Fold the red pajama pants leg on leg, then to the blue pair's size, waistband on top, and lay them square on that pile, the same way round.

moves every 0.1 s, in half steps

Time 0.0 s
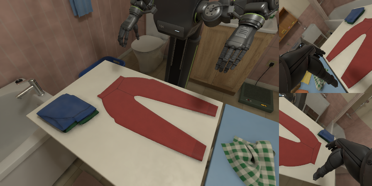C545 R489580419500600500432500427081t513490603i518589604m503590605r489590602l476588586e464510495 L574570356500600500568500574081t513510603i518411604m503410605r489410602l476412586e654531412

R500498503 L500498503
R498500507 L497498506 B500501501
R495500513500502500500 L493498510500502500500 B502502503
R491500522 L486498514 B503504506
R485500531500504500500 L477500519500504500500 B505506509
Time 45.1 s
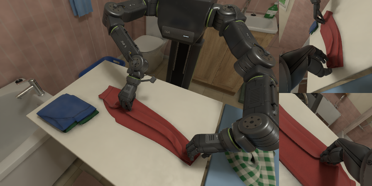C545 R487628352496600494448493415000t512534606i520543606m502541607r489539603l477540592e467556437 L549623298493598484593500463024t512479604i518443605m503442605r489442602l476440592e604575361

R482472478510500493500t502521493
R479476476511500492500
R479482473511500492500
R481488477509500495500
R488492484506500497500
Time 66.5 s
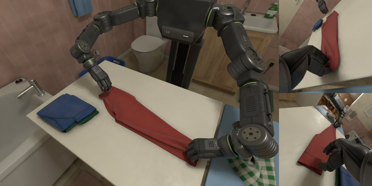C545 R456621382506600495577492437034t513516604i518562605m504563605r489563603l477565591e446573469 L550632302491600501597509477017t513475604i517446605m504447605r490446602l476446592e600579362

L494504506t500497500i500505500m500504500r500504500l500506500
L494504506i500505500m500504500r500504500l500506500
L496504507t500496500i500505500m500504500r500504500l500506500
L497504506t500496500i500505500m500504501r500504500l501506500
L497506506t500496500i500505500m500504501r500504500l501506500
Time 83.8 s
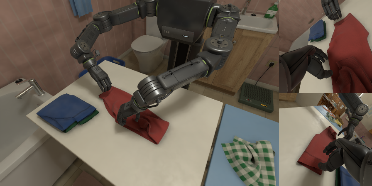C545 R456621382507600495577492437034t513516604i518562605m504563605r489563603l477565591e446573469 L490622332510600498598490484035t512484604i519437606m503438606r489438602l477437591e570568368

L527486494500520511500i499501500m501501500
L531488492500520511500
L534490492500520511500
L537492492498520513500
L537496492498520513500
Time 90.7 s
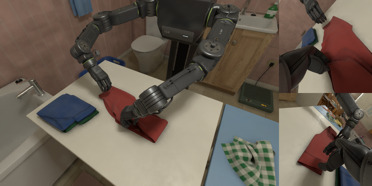C545 R456621381506600495577492437034t513516604i518562605m504563605r489563603l477565591e446573469 L491627333503600492590494457011t512472605i518449606m503449606r489449603l475446593e565573371

L500498500t500508500i500492499l501494499
L497498497499498501500l501496499
L496498496497496506500
L493498490496494510500
L495496486494490514500i500501500
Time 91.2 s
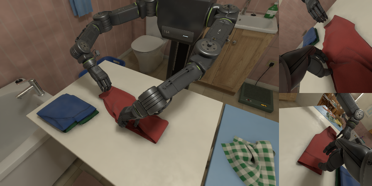C545 R455621382507600495577492437034t513516604i518562605m504563605r489563603l477565591e446573469 L489627331501600492591495458027t512481605i518441605m503442605r489441602l477439591e563573373

L495492480494486517500
L498486480494484520500
L503474480498484521500
L512462480502486520500e547494474
L526458481505490517500
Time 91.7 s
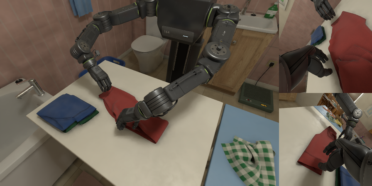C545 R456621381507600495577492437034t513516604i518562605m504563605r489563603l477565591e446573469 L488625327492599488594504467027t512481605i518442605m503441605r489441602l477439591e571574368

L539458482507496513500
L554460484508500511500
L567460486508500511500
L581466483510502510500
L592472484510502510500
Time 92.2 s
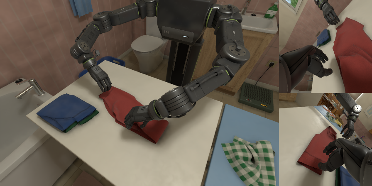C545 R456621381507600495577492437034t513516604i518562605m504563605r489563603l477565591e446573469 L498616323482598493594515470027t512481605i518442605m503441605r489441602l477439591e585572363

L605480482511504509500
L613484485511506509500e592506489
L619490486510506507500e589504492
L621494487510508507500
L618498484508508506500
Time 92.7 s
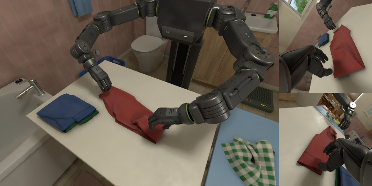C545 R456621381506600495577492437034t513516604i518562605m504563605r489563603l477565591e446573469 L519613320476597500592522468027t512481605i518442605m503441605r489441602l477439591e604574360

L611502483508508506500
L602506482507506504500
L592510484506506503500
L578510486
L564512489504504502500
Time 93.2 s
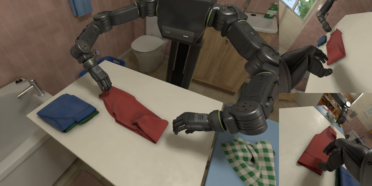C545 R456621381506600495577492437034t513516604i518562605m504563605r489563603l477565591e446573469 L539615316473596505590527465027t512481605i518442605m503441605r489441602l477439591e616576362

L543508492
hold
hold
hold
hold
hold
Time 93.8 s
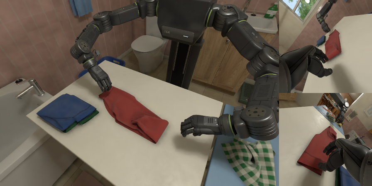C545 R456621381506600495577492437034t513516604i518562605m504563605r489563603l477565591e446573469 L544616315473596507589528465027t512481605i518442605m503441605r489441602l477439591e618576362

hold
hold
L499498501
hold
hold
L500498503
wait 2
R497502506500498500500
R493506507500496500500
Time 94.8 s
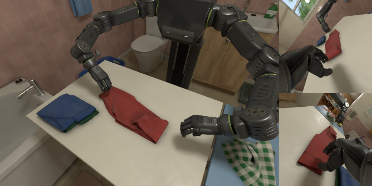C545 R456621381506600495577492437034t513516604i518562605m504563605r489563603l477565591e446573469 L544616315473596507589528465027t512481605i518442605m503441605r489441602l477439591e617576362

R490512510500492500500
R488516511500488500500
R488522511500486500500
R490526510500488500500
R491530508500490500500
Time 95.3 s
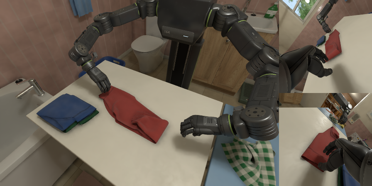C545 R453624383507600495581492443034t513516604i518562605m504563605r489563603l477565591e447575468 L544616315473596507589528465027t512481605i518442605m503441605r489441602l477439591e617576362

R494532506
R496530504500498500500
R498526504
R500518503
hold
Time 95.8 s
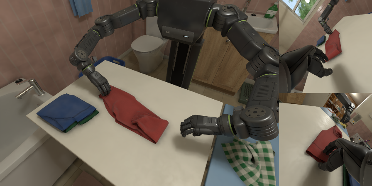C545 R452630384507600496583491444034t513516604i518562605m504563605r489563603l477565591e448578467 L544616315473596507589528465027t512481605i518442605m503441605r489441602l477439591e617576362

hold
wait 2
R500500503
R501502501
R501504501
R501506501
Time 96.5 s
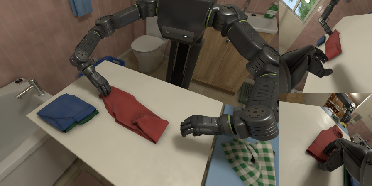C545 R452631383507600496583492444034t513516604i518562605m504563605r489563603l477565591e449578466 L544616315473596507589528465027t512481605i518442605m503441605r489441602l477439591e617576362

R501508501
R503508503i500501501
hold
Rm499500501
R500506503
hold
Ri500502500m500501501
R500504503i500503500
hold
Rt500499501i501503500
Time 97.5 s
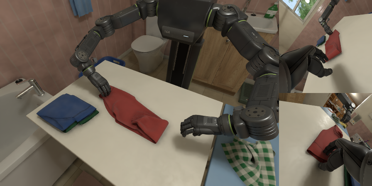C545 R452632383508600495583491445034t512516604i518563605m503562605r489563603l477565591e449579466 L544616315473596507589528465027t512481605i518442605m503441605r489441602l477439591e617576362

Rm500501501
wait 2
Ri500501501
Rt500504499i500499500m500497500r500496500l500496500 L500498503
R503506500t500506500i500495500m500495500r500494500l500494500
R506506500i500494500m500495500
R506504500t500504500m500495500r500494500l500495500
R506504500t500505500i500495500m500495500r500494500l500495500
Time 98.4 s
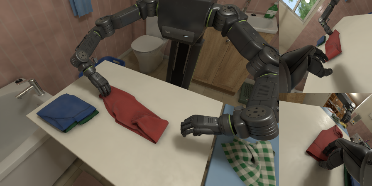C545 R453631383507600495583491445024t513522605i518559606m503558605r489557603l477559591e449579466 L544616315473596507589528465027t512481605i518442605m503441605r489441602l477439591e617576362

R506506500t500505500i500494500m500495500r500494500l500495500
R506506500i500494500m500495500r500494499l500495500
R506506500t500505500i500494500m500495500r500494499l500495500
R506506500t500506499i500493499m500495500r500494500l500495500
R506506500t500506499i500493499m500495500r500495500l501495500
